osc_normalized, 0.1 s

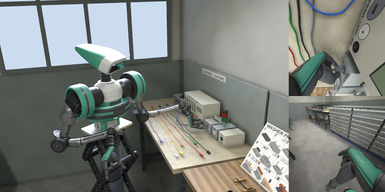R 275 -198 91, 60 0 -80, -1 -100 -1, 72, tips 15 -12 123, 15 106 124, 6 43 74, -10 40 66, -22 39 60. L 299 651 57, 95 24 -18, 14 18 97, 1, tips 11 -38 122, 15 -64 126, 7 -45 63, -10 -43 56, -22 -42 51. Base. Camera 1170 -859 850, -67 68 -30, 72 69 -5

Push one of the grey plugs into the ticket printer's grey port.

[0.000, 0.000, 0.000, 0.000, 0.000, 0.000, -0.49, 0.000, 0.000, 0.000, 0.000, 0.000, 0.000, 0.000, 0.000, 0.000, 0.000, 0.000, 0.000, 0.000, 0.000, 0.000, 0.008, -0.004, 0.002, 0.000, 0.000, 0.000, 1.00, 0.000, 0.000, 0.000, 0.000, 0.000, 0.000, 0.000, 0.000, 0.000, 0.000, 0.000, 0.000, 0.000, 0.000, 0.000, 0.000, 0.000, 0.000]
